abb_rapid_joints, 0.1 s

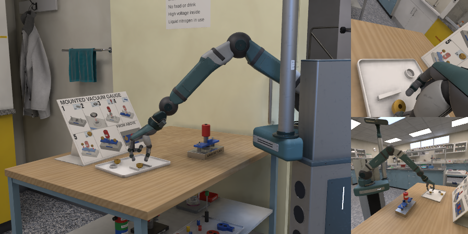R joints -71 46 91 6 9, 259 626 44, -8 4 -100, 44 90 0, 21, tips 15 22 125, 16 72 125, 6 44 74. Torso joints 609. Base. Camera -1207 927 455, 94 -29 -16, -30 -96 -1
MoveAbsJ [-70.6,45.6,90.9,6.2,8.7], vmax, fine, tool0;
g_MoveTo 20.9;
Set_thumb [15.4,21.8,124.6];
Set_index [15.6,71.7,125.2];
Set_middle [6.2,43.6,74.1];
Set_torso [608.6];
Set_base [0.0,0.0,0.0];

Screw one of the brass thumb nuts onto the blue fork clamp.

MoveAbsJ [-70.6,47.7,90.6,4.3,8.7], vmax, fine, tool0;
g_MoveTo 21.1;
Set_thumb [15.5,21.3,124.8];
Set_index [15.6,71.4,125.9];
Set_middle [6.2,43.4,73.9];
